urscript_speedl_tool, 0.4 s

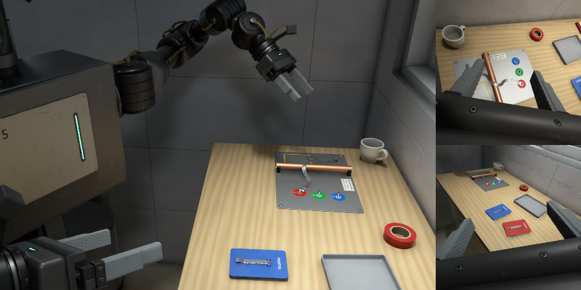R -117 343 389, 73 23 65, 68 -36 -63, 110. L 206 355 957, 63 62 -47, -55 -7 -83, 71. Camera 1376, 0 46 89, 100 0 0

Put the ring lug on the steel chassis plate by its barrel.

speedl(in_tool([0.000, 0.000, 0.000, 0.00, 0.00, 0.00]), a=5) # right
rq_move(0) # right
speedl(in_tool([-0.012, -0.005, 0.082, 0.46, -0.30, -0.42]), a=5) # left
rq_move(125) # left
